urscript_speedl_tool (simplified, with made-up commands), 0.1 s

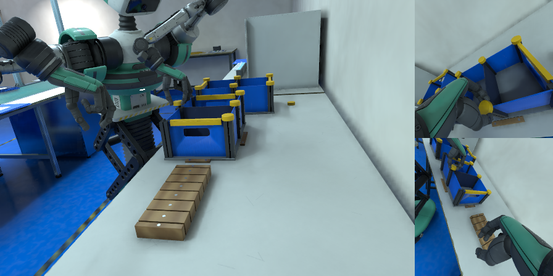R -278 176 631, -1 100 0, 91 1 42, 21, tips 15 28 125, 24 64 126, 7 65 125, -10 40 66, -21 39 60. L -126 231 1009, 0 100 0, -100 0 -5, 27, tips 15 -21 125, 24 -61 126, 6 -67 125, -10 -43 56, -22 -42 51. Base. Camera 1184, -4 35 93, 100 10 0

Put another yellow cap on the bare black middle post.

right: speedl(in_tool([0.000, 0.000, 0.000, 0.00, 0.00, 0.00]), a=5)
right: rq_move(197)
right: set_thumb([0.000, 0.000, 0.000])
right: set_index([0.000, 0.000, 0.000])
right: set_middle([0.000, 0.000, 0.000])
right: set_ring([0.000, 0.000, 0.000])
right: set_little([0.000, 0.000, 0.000])
left: speedl(in_tool([0.000, -0.010, 0.006, 0.03, 0.06, 0.02]), a=5)
left: rq_move(223)
left: set_thumb([0.000, 0.000, 0.000])
left: set_index([0.000, 0.000, 0.000])
left: set_middle([0.000, 0.000, 0.000])
left: set_ring([0.000, 0.000, 0.000])
left: set_little([0.000, 0.000, 0.000])
set_base([0.000, 0.000, 0.00])
